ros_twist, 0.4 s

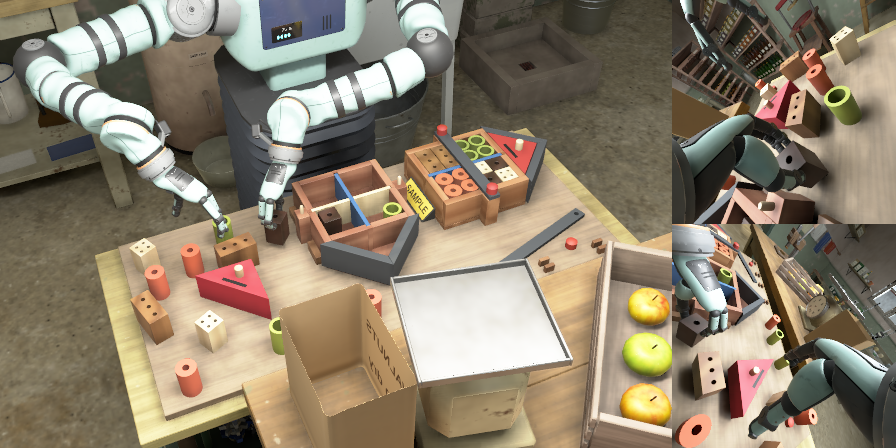R 485 -349 201, 0 0 -100, 77 64 0, 81, tips 13 -10 103, 18 89 104, 3 90 105. L 416 -197 93, 0 0 -100, -76 65 0, 32, tips 13 -16 104, 20 -61 105, 6 -61 105. Base. Camera 1480 -457 1107, -68 25 -69, 38 93 -4

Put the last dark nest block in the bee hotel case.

right_twist: {linear: {x: 0.000, y: 0.000, z: 0.000}, angular: {x: 0.00, y: 0.00, z: 0.00}}
right_gripper: {position: 0.081}
right_thumb: {thumb_x: 0.000, thumb_y: 0.000, thumb_z: 0.000}
right_index: {index_x: 0.000, index_y: 0.000, index_z: 0.000}
right_middle: {middle_x: 0.000, middle_y: 0.000, middle_z: 0.000}
left_twist: {linear: {x: 0.011, y: 0.021, z: 0.194}, angular: {x: -0.01, y: -0.02, z: 0.13}}
left_gripper: {position: 0.017}
left_thumb: {thumb_x: 0.000, thumb_y: 0.000, thumb_z: 0.000}
left_index: {index_x: 0.000, index_y: 0.000, index_z: 0.000}
left_middle: {middle_x: 0.000, middle_y: 0.000, middle_z: 0.000}
cmd_vel: {linear: {x: 0.000, y: 0.000}, angular: {z: 0.000}}
